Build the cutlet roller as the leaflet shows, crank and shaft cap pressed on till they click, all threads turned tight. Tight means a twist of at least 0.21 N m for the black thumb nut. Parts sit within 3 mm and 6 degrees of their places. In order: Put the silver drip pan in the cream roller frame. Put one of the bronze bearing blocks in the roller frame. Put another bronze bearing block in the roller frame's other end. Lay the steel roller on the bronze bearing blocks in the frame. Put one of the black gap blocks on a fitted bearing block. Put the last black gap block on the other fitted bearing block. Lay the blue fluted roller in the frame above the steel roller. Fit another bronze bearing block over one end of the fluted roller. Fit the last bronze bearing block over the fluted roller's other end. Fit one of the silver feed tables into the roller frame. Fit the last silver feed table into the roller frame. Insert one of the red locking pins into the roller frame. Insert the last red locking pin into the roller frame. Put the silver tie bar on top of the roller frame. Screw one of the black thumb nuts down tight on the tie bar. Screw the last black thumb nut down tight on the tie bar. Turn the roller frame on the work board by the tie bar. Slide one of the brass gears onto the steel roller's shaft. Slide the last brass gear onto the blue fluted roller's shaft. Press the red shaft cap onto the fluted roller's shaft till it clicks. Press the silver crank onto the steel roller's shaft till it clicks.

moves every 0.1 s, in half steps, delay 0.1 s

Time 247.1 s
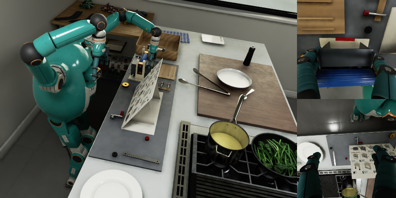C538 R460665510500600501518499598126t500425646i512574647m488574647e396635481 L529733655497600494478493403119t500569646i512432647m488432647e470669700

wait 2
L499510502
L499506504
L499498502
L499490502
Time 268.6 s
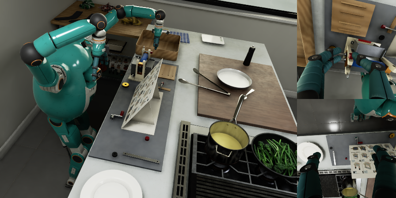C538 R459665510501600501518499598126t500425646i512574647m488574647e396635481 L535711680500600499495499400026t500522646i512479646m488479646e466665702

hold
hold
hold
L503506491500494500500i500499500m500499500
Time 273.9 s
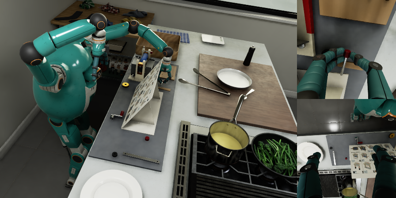C538 R459665511501600501518499598126t500425646i512574647m488574647e396635482 L553752630500600499599500489011t500516645i512488646m488489646e493676670

L487454500500550500500
L483454500500560500500
L480454501500566500500
L480454501500568500500e486476516
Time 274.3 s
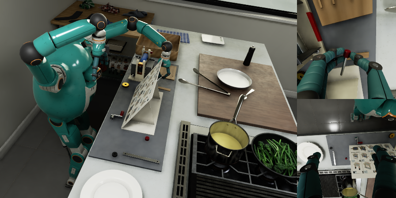C538 R460665510500600501518499598126t500425646i512574647m488574647e396635482 L549742630500600499588499452011t500516645i512488646m488489646e490672673

L479456499500570500500
L479456499502568501500
L478452501502568501500
L478454501499568502500
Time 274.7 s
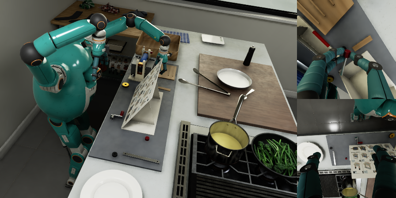C538 R460665510501600501518499598126t500425646i512574647m488574647e396635481 L545732630500600500552500415011t500516645i512488646m488489646e488668676

L480458501499564502500
L485462501500558500500
L488470498500544500500
L492482499499528502500
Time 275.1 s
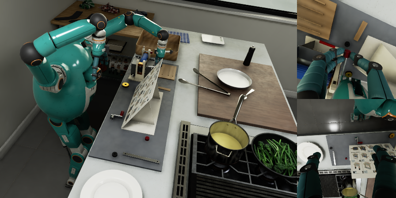C538 R460665511501600501518499598126t500425646i512574647m488574647e396635481 L541724630500600500509500400011t500516645i512488646m488489646e485665679

L496490500499516502500
L497496501502508501500
hold
L500500500500500500500
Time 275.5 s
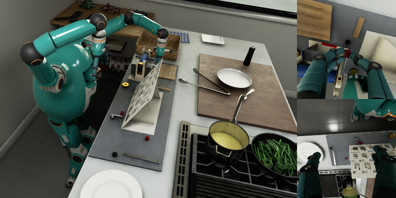C538 R460665511500600501518499598126t500425646i512574647m488574647e396635481 L540722630500600500498500400011t500516645i512488646m488489646e485665680

hold
hold
hold
hold
L494500500501502498500
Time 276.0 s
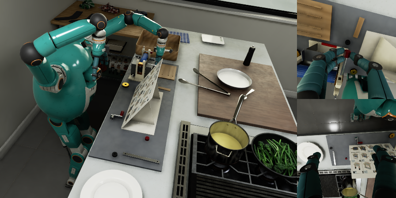C538 R460665511501600501518499598126t500425646i512574647m488574647e396635481 L540722631500600500498500400011t500516645i512488646m488489646e484665680

L489500502499504497500e490490511
L486498503499504497500
L488498504i500514494
L493498502
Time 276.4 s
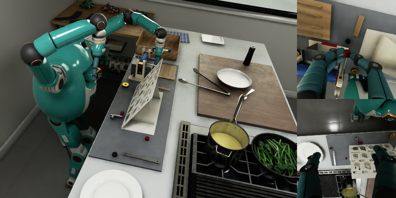C538 R460665510500600501518499598126t500425646i512574647m488574647e396635481 L537722631502600500496500400011t500516645i512488646m488489646e483663682

hold
L498500499
hold
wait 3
L497500501
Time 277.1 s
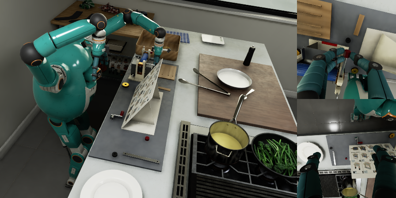C538 R460665510501600501518499598126t500425646i512574647m488574647e396635481 L537721631502600500496500400011t500516645i512488646m488489646e482663682

L493500502
L490498503
L489498502
L489500502
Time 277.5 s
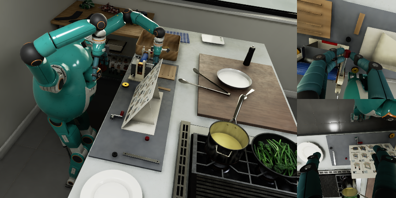C538 R460665510501600501518499598126t500425646i512574647m488574647e396635481 L535721632502600500496500400011t500516645i512488646m488489646e482663683

L493500502
L496500500
L497500501
hold
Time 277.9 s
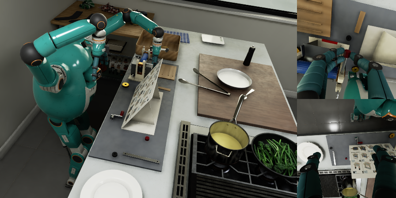C538 R460665510501600501518499598126t500425646i512574647m488574647e396635481 L534721632502600500496500400011t500516645i512488646m488489646e481663685

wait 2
L496500500
L489500502
L482498504
L475498506
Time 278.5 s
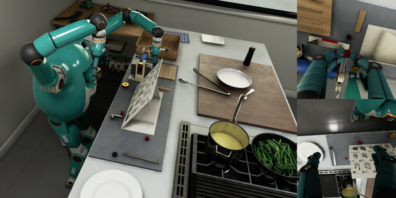C538 R460665510500600501518499598126t500425646i512574647m488574647e396635481 L532722632501600500496500400011t500516645i512488646m488489646e480663685

L472500507
L475500506
L479500505
L483498505499500502500
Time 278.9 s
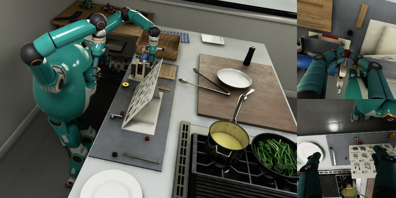C538 R459665511501600501518499598126t500425646i512574647m488574647e396635481 L527722633502600500496500400011t500516645i512488646m488489646e477662689

L489498502
L493500502
hold
hold
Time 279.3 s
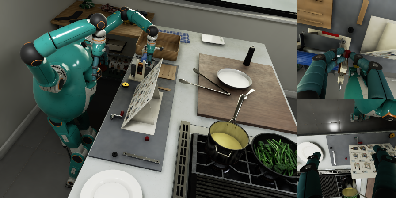C538 R460665510500600501518499598126t500425646i512574647m488574647e396635481 L524721634501600500496500400011t500516645i512488646m488489646e476662691

hold
Lt500492497i500508497m500505498
Lt500499500i500501500m500501500
Lt500501500i500498500m500498500
Lt500502500i500497500m500497500
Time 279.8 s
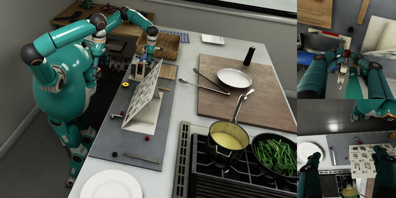C538 R460665510501600501518499598126t500425646i512574647m488574647e396635481 L524721634501600500496500400013t500517646i512487647m488488646e476662691

Lt500503500i500496500m500496500
Lt500505500i500494500m500494500
Lt500503500m500494500
hold
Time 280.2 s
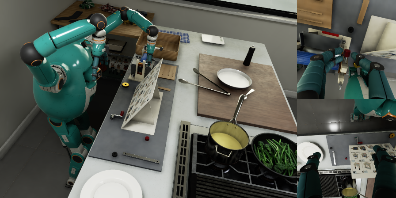C538 R460665510501600501518499598126t500425646i512574647m488574647e396635481 L524721634501600500496500400022t500521646i512482647m488483646e476662691

hold
Li500499500
Lt500501500
Lm500499501
hold
L504500500
L511500498
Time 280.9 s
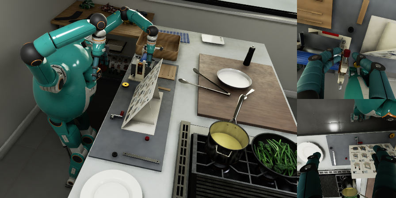C538 R460665510501600501518499598126t500425646i512574647m488574647e396635481 L524721634501600500496500400026t500522646i512479647m488479647e476662691

L520500497
L523500502
L522502510
L513502517
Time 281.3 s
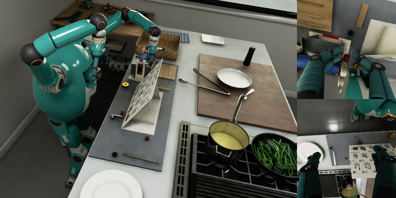C538 R460665510500600501518499598126t500425646i512574647m488574647e396635481 L528721634501600500496500400027t500522646i512479647m488479647e478663689

L502502522
L493500519
L487500512
L485500505
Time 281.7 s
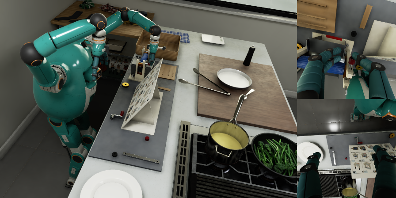C538 R460665511501600501518499598126t500425646i512574647m488574647e396635481 L528722638501600499496499400027t500522646i512479647m488479647e476663691

L483500505
L483500505
L486500503
L490498503
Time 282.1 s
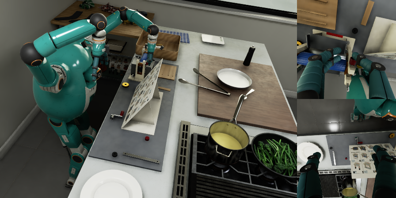C538 R460665510501600501518499598126t500425646i512574647m488574647e396635481 L525722639501600500496500400027t500522646i512479647m488479647e474663694

hold
L498500499
hold
hold
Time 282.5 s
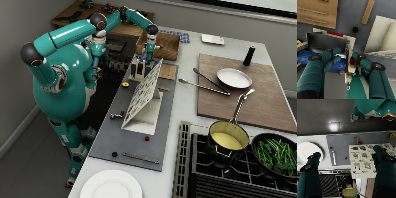C538 R460665510500600501518499598126t500425646i512574647m488574647e396635481 L524722639501600500496500400027t500523646i512479647m488479647e473663694

L503500499t500499500
L507498498t500499499
L511486498e501490492
L514472497
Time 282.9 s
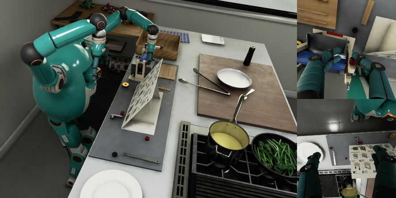C538 R460665510501600501518499598126t500425646i512574647m488574647e396635481 L525721639501600500496500400026t500522645i512479647m488479647e474663694

L510456497
L503452499
L502458501
L500472500t500500501
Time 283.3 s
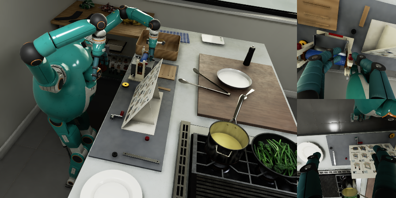C538 R460665510500600501518499598126t500425646i512574647m488574647e396635481 L527712639501600499496499400026t500522645i512479647m488479647e474660692

L500486500
L500494500
L500498500
hold
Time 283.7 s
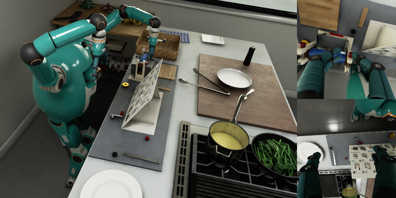C538 R460665510500600501518499598126t500425646i512574647m488574647e396635481 L526709639501600499496499400026t500522646i512479647m488479647e474659691

hold
L493494489
L484490473
L471488451500498500500
L459490432500496500500e508478471
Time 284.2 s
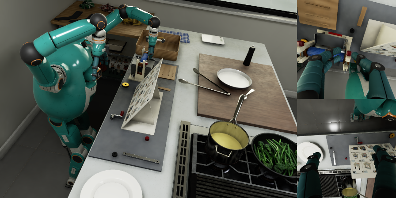C538 R460665511501600501518499598126t500425646i512574647m488574647e396635481 L525708636501600499496499400026t500522646i512479647m488479647e474659690

L447500412500496500500
L442514404500496500500
L440534403500496500500
L443550406499496502500e527492444
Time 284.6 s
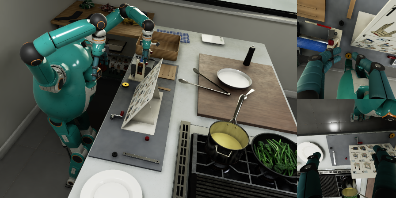C538 R459665510501600501518499598126t500425646i512574647m488574647e396635481 L514708619501600500499500400026t500522646i512479647m488479647e477655683

L444562409499494502500
L447568412
L452568423499496502500
L460558436
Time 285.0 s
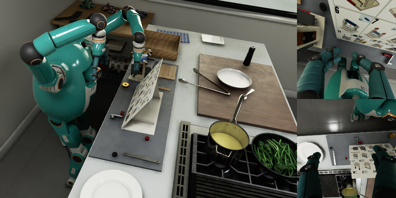C538 R459665510500600501518499598126t500425646i512574647m488574647e396635482 L502721599501600501502501400026t500522646i512479647m488479647e483654669

L470540455
L481524472
L490512486
L498504495
